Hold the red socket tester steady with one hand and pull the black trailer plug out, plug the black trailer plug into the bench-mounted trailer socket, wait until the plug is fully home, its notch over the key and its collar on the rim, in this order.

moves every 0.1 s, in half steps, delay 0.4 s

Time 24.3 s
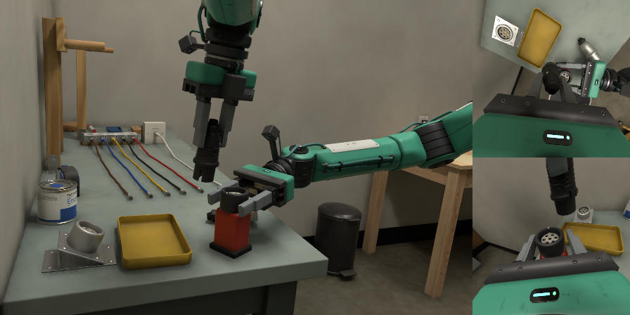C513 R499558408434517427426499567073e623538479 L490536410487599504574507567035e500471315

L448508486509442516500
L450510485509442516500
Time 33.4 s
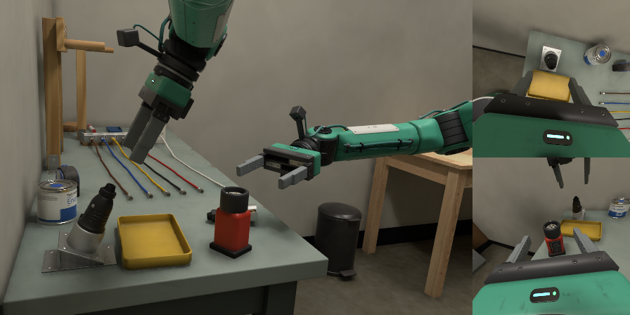C513 R514549425434517427426499567090e639531492 L461539401457589486461496592076e500473318

hold
hold
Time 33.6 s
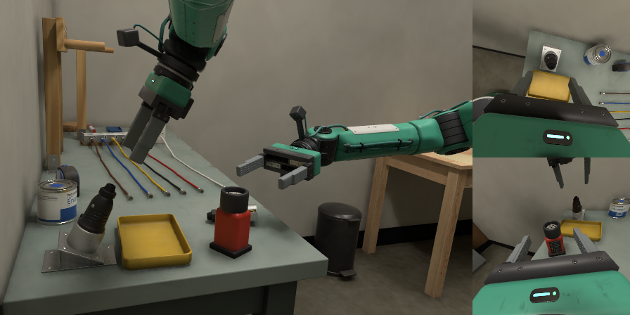C513 R514549425434517427426499567090e639531492 L461539401457589486461496592076e500473318

hold
hold
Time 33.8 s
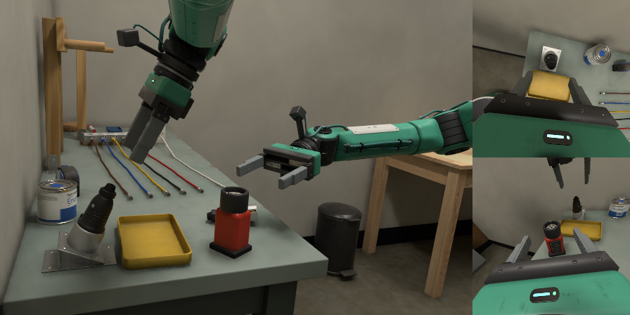C513 R514549425434517427426499567090e639531492 L461539401457589486461496592076e500473318

hold
hold
